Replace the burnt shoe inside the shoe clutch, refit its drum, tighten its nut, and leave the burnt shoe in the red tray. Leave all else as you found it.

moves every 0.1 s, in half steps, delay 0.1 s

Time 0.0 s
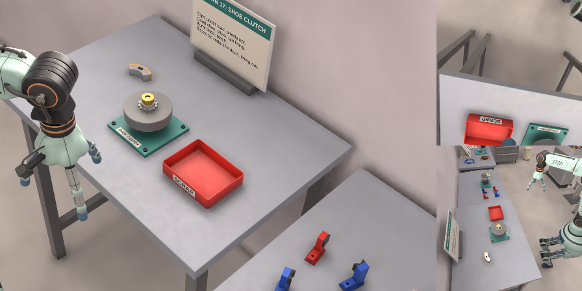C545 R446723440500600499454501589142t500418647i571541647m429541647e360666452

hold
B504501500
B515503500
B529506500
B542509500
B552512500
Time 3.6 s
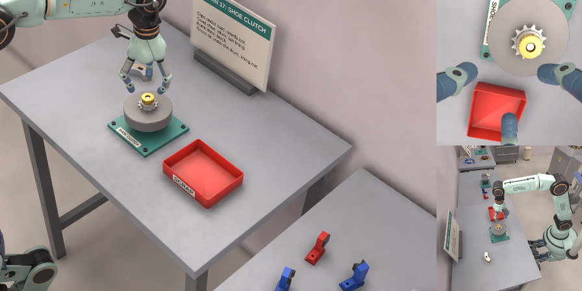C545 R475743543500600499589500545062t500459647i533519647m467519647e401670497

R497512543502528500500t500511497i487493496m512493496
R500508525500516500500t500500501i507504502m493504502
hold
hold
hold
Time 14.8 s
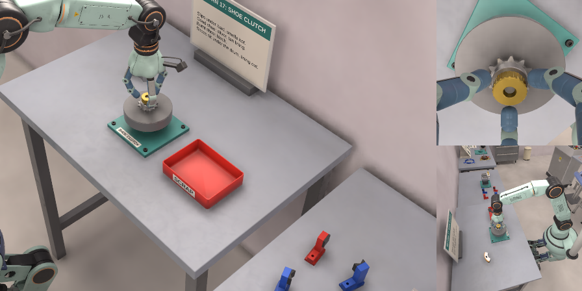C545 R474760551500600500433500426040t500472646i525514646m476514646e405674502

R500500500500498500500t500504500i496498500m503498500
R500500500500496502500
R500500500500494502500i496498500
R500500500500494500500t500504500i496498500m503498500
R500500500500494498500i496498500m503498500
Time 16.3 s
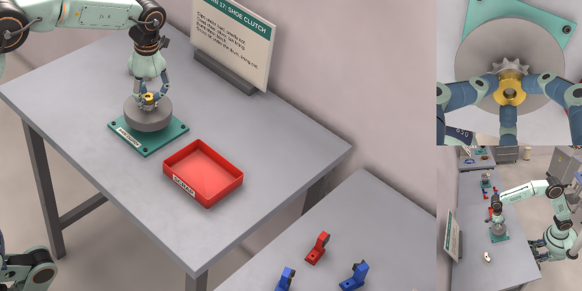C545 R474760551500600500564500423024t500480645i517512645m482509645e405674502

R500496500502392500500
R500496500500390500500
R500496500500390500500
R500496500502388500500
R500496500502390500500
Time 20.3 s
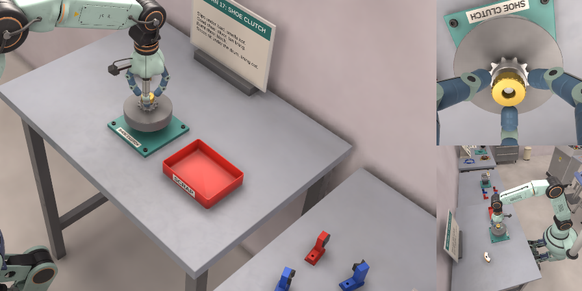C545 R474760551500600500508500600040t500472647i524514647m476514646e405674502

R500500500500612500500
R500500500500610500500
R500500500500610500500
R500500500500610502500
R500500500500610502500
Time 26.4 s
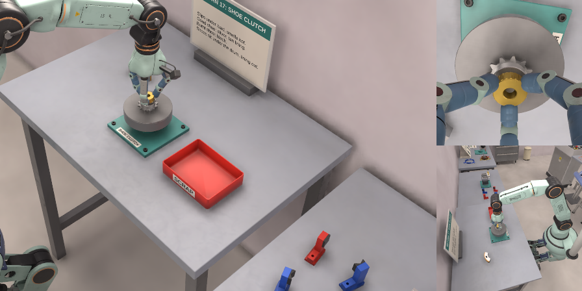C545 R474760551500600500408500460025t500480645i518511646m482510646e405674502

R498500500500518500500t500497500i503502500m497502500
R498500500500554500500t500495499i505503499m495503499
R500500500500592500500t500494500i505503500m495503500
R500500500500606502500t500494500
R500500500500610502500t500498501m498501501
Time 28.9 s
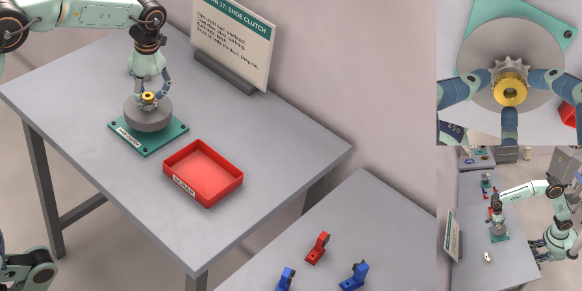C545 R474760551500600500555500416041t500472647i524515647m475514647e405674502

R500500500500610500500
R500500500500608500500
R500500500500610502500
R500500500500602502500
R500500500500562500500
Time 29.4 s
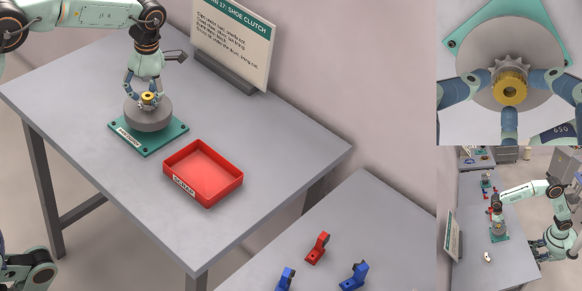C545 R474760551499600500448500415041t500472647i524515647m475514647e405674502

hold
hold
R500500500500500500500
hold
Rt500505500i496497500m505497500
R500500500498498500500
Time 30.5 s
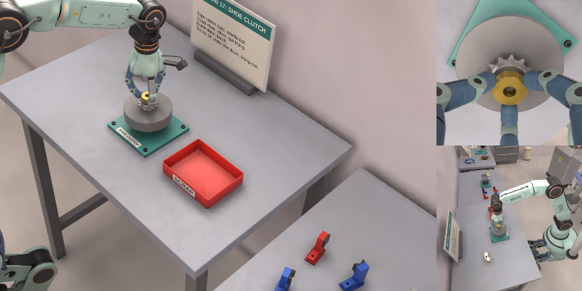C545 R474759551500600500436500423029t500478647i520512647m481511647e405674502

R500500500500450500500t500530481i464479472m535480471
R500500500500412500500t500534479i461477468m538478466
R500498500502394500500t500531481i464478471m536480469
R500498500502390500500t500533478i461476466m539478464
R500496500500388498500t500536475i458474460m542477458
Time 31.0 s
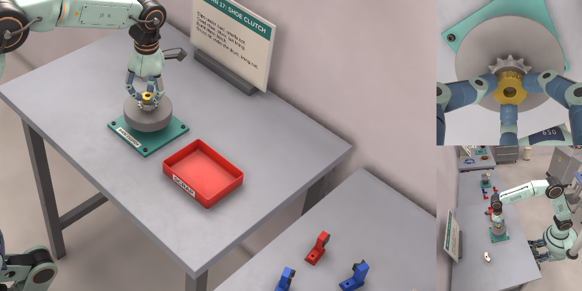C545 R474760551500600500486500401025t500480645i518511646m483509646e405674502

R502496500500392498500t500538473i457474457m543476455
R502496500502390500500
R502496500502390500500i457474458
R500496502500390500500t500537474
R500496502500392500500
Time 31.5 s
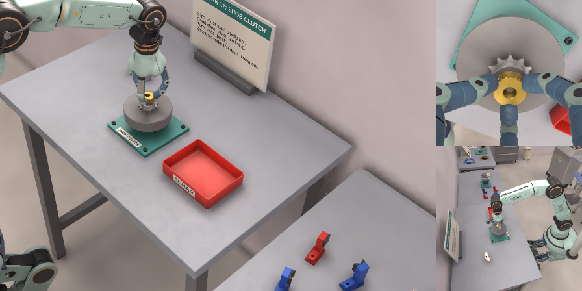C545 R474760551500600500579500438024t500480645i518511645m483509646e405674502

R500496502502388500500
R500496502502390500500
R500496502502390500500
R500496502502390500500i458473458m544476455
R500494502500390500500
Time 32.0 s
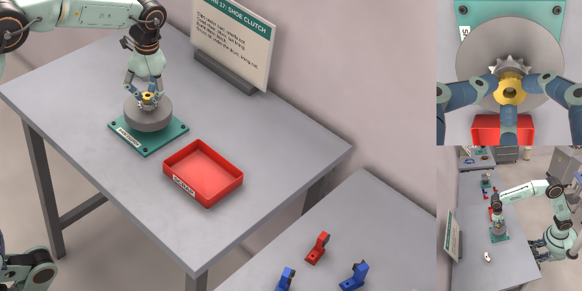C545 R474760550500600500593500536024t500480645i517512645m483509646e405674502

R500494502500390500500
R498494501502388500500
R498494501502390500500
R498494501500388500500
R498494501500388500500
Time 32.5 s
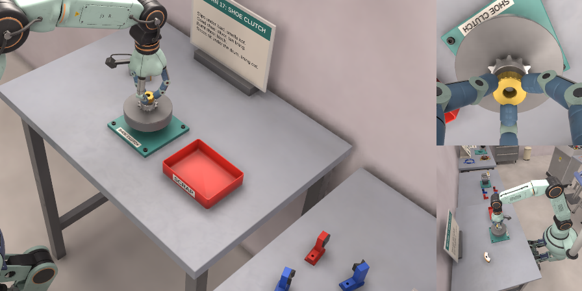C545 R474759551500600500517500598024t500480645i518511645m483509646e405674502

R498494501502390500500
R498494501502390500500
R498494500500392498500
R498494500500390498500
R498494500500388500500i458472458m544477455
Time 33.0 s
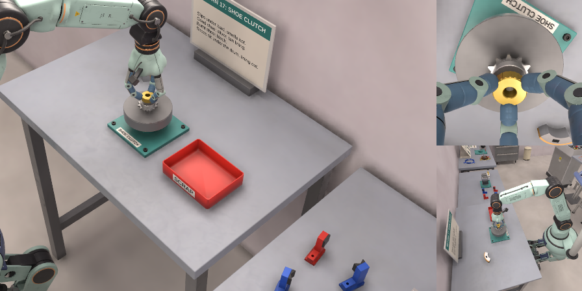C545 R474759551500600500425500566024t500480645i518511645m483509646e405674502

R498494500500388500500
R498494500500388500500
R498494500500400500500
R499494498500436500500
R500494498500476500500
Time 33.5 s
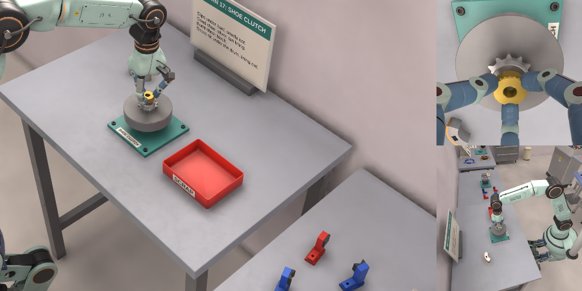C545 R474759551500600499405500470024t500480645i519510646m484510646e405674502

hold
hold
R500494498502502500500t500530482i464478471m536479469
R500494498502506500500t500511495i486491493m514492492
R500496498500510498500t500499500i501500500m499500500
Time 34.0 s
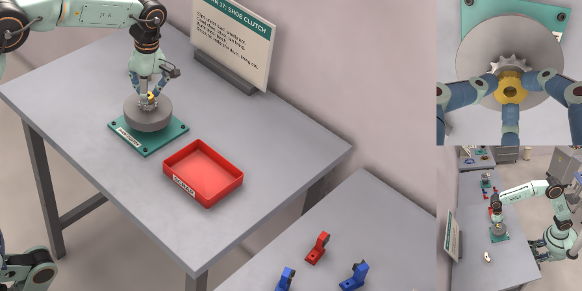C545 R474759551499600500408499460025t500480645i519510646m484511646e405674502

R500496498500518500500t500497500i502501500m498501500
R500496498500550500500t500495500i503502500m496502500
R500500500500584500500t500494500i504503500m493503500
R498500500498600500500t500494500i503503500m493502499
R500500500498598501500t500498501m495501500
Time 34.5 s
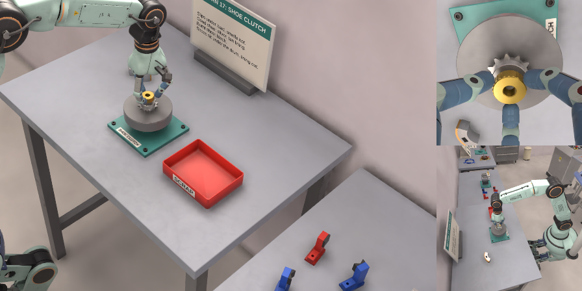C545 R474759551500600500400500497035t500474646i523512646m479514647e405674502

R500500500500598502500m498500500
R500502500500600500500i500501500
R500500500500602500500
R500500500500600500500m501500500
R500500500500598500500
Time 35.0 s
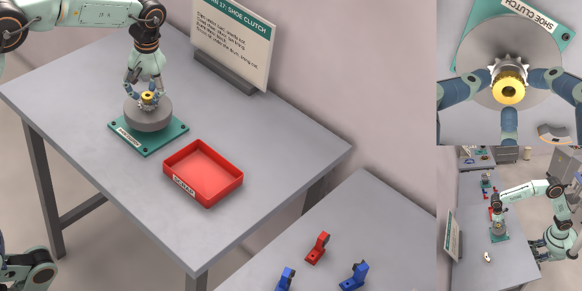C545 R474759551500600500439500580041t500472647i525514646m475514646e405674502

R500500500500598502500
R500500500500600502500
R500500500500602500500
R500500500500600500500
R500500500500592500500
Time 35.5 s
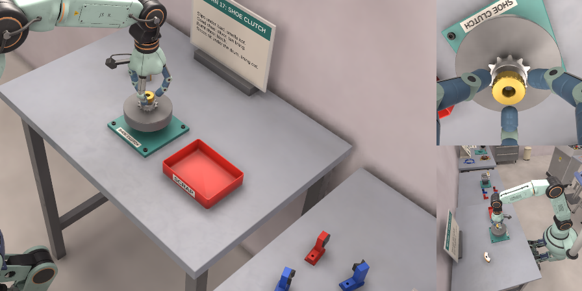C545 R474759551500600500529500596040t500472647i525514646m476514646e405674502

R500500500500558500500
R500500500500522500500
hold
hold
R500500500500496502500t500505500i496498500m504497500
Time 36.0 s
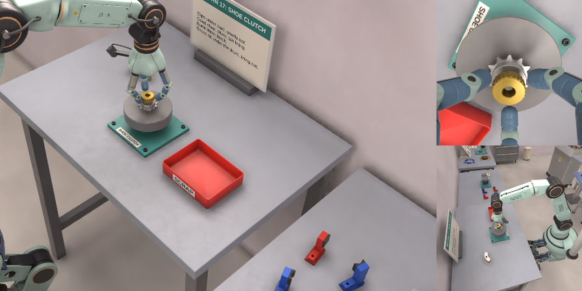C545 R474759551500600500568500573040t500472647i525514646m476514646e405674502

R500500500500494502500
R500500500500494500500t500505500i496498500
R500500500500494500500t500505500i496498500m504498500
R500500500500494500500t500503500i496498500m504498500
R500500500500488500500t500500499i496498500m501500500
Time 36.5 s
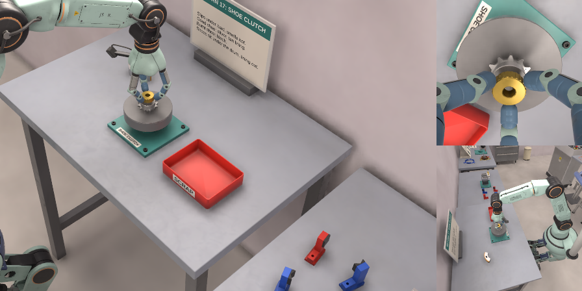C545 R474759551500600500565500576031t500477647i520512646m479512647e405674502

R500500500500456500500t500509496i492495496m509495496
R500500500500420500500t500525487i473484482m528484482
R500500500500402498500t500536478i462476466m540477466
R500498500500398498500t500540471i458474457m544475456
R500498502500400500500t500539472
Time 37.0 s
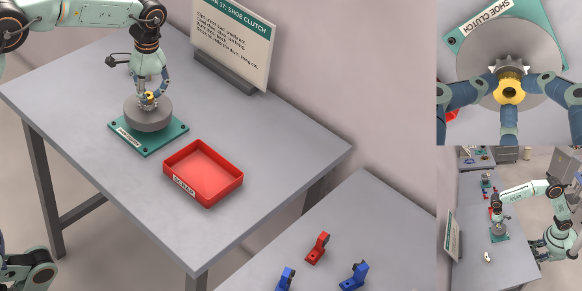C545 R474759551500600500517500598025t500480646i517511646m481510646e405674502

R501498502502400500500t500538472
R500496502502400500500i459473458m544476457
R500496502500398500500
R500496502500400500500
R500496502502400500500
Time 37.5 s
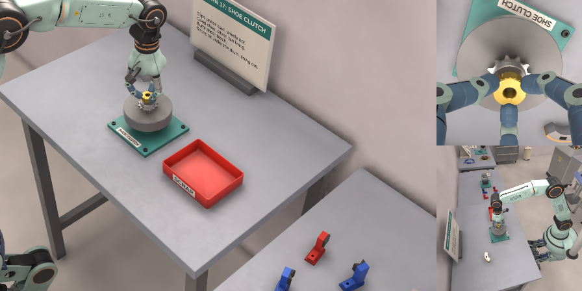C545 R474759550500600499430500572024t500481646i517511645m482510646e405674502

R500496502502398500500
R498496501502398499500
R498496501502398499500
R498496501500406500500
R498496501500440500500
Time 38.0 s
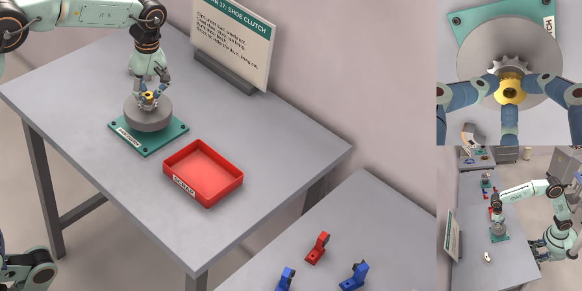C545 R474759551500600500401500485024t500481645i517511645m482511646e405674502

hold
Rt500536475i460474461m541475461
Rt500531481i464477469m537478469
Rt500528484i468478474m534480474
hold
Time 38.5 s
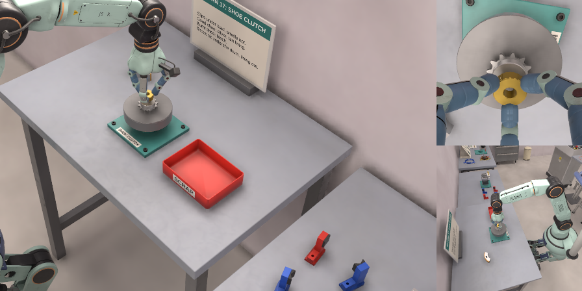C545 R474758551500600500408500460025t500481646i517511645m482511646e405674502

R500490500500502500500
R500470500500504500500
R496458484500508500500
R488462458500512500500
R480478431500516500500t500532480i464477469m537478469
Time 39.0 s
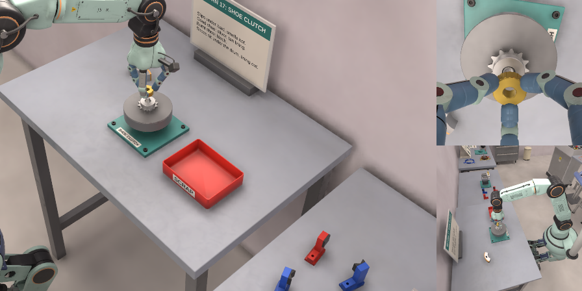C545 R473752548500600500407500464025t500480646i518511646m482511646e402671498

R475498411500518500500t500535476i461475463m540476463
R474514400500518502500t500538472i458474457m543475457
R473520396500520502500i458474458
R473532402498520500500t500538473
R475550413498518500500
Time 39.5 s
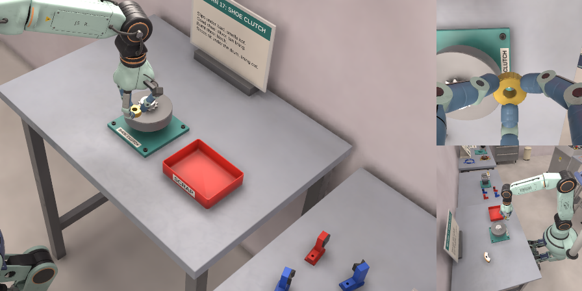C545 R468753526500600501402500479024t500481646i517511645m482511645e392666490

R480568433498518501500
R489582456498518501500
R495586478498516500500
R498580491498514500500
R499564498498512500500
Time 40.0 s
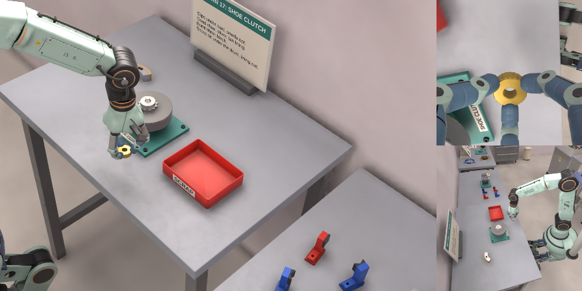C545 R463772510499600500400499496024t500481646i517511645m482511645e391665488

R498552500500508500500
R500540500500506498500
R500530500500506498500
R500518500
hold
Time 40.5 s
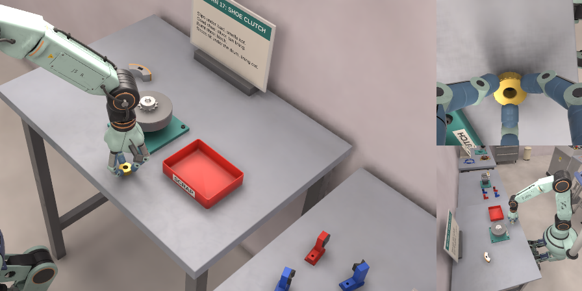C545 R463785510500600500400500504024t500481646i517511645m482511645e398668490

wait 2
Rt500521489i475484483m526484483
R500500500t500499500i499500500m501500500
Rt500498500i501501500m499501500
R500496500t500496500i503502500m497502500
R500484500t500490500i509504500m492504500
R500466500t500475500i521511500m479511500
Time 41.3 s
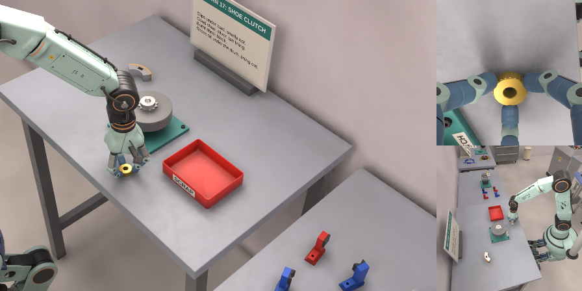C545 R463786510500600500400500504031t500478646i520513646m480513646e398668490

R500446500t500468500i529516500m472516500
R500428502t500464500i533518500m467518500
R500412502t500463500i533519500m467519500
R502400507t500476501i524514500m476514500
R507404529m486508499
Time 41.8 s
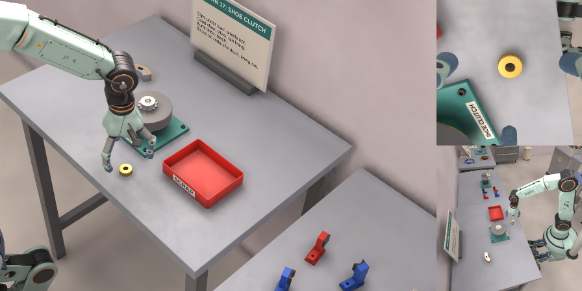C545 R463767510501600500400501504129t500427647i563536648m437536648e387664487

R515416553500500502500t500495499
R523448578
R527474598t500498499
R529490604
R529498604
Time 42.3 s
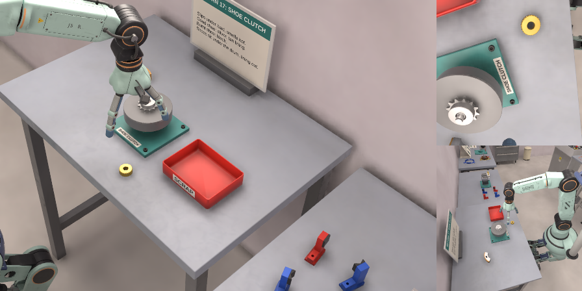C545 R467751526500600499400500504142t500418646i571541647m429541647e391666490

R528514600
R523530586
R515552555
R508568527
R502568509
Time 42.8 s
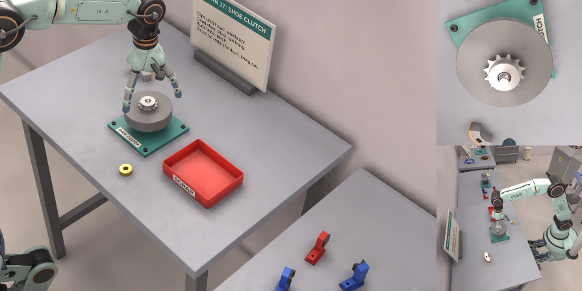C545 R474757550500600499400500504142t500418646i571541647m429541647e404673501

R500556500
R500544498
R500532500
R500518500
hold
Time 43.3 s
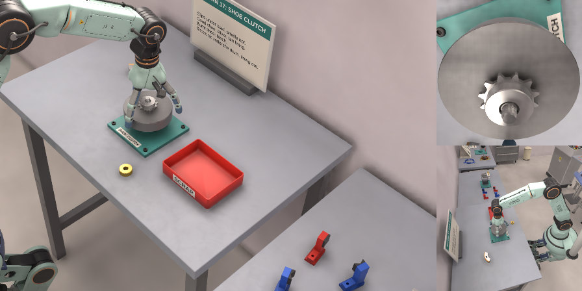C545 R474771551500600500400500504142t500418646i571541647m429541647e408676504

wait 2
Rt500506501i496497500m505497500
hold
Rt500505500
Rt500503499i497498499m503498499
Ri497498500m504498500
Rt500502500i497498500m504498500
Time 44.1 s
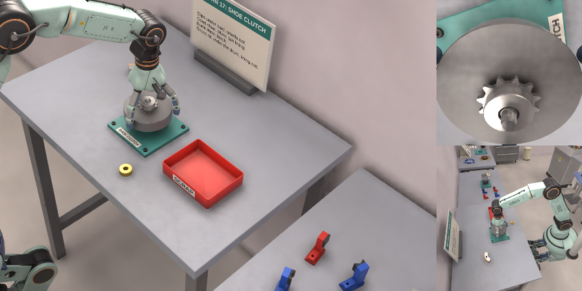C545 R474771551500600500400500504132t500426646i564537647m436537647e408676504

Rt500503500i496498500m504498500
Rt500504500m504498500
Ri496498500m501499500
Rt500507502i489494502m511493502
R500500500t500527502i464480500m536479499
Rt500545498i443467489m558467488
Rt500551495i437464483m563464482
hold
R500494500
R500480500
R500460500
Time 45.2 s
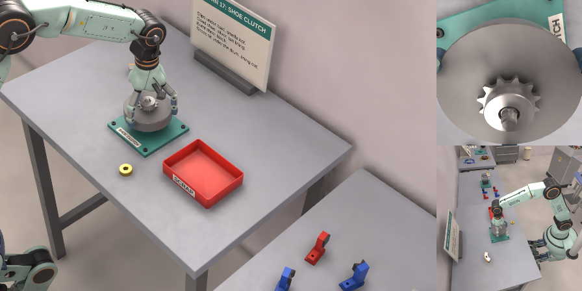C545 R474771551500600500400500504122t500431647i560535647m441535647e408676504

R498442500
R498426501
R496406501
R478410507
R447432515
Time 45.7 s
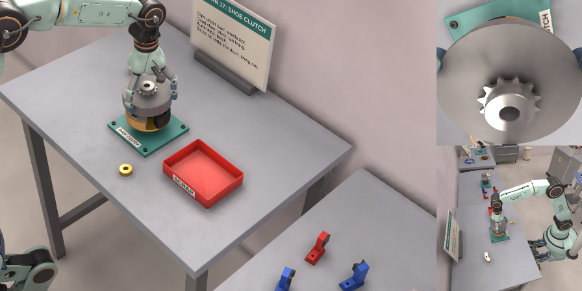C545 R474755551500600500400500504122t500431647i560535647m441535647e404673501

R421464525
R408488528
R406502530
R404506529
R406512530
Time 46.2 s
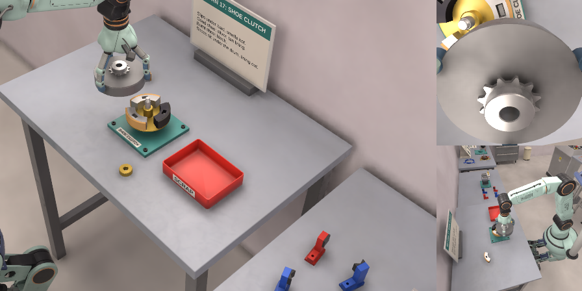C545 R451748558501600500400501504122t500431647i560535647m441535647e391666495

R406524530
R417540526
R433560520
R453574513
R473580508
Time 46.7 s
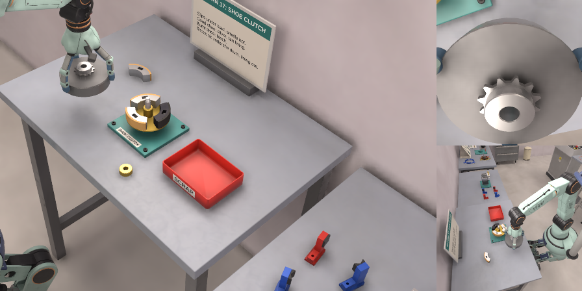C545 R430757564501600500400501504122t500431647i560535647m441535647e387665494

R489576503
R498566500
R500554498
R500544500
R500534500
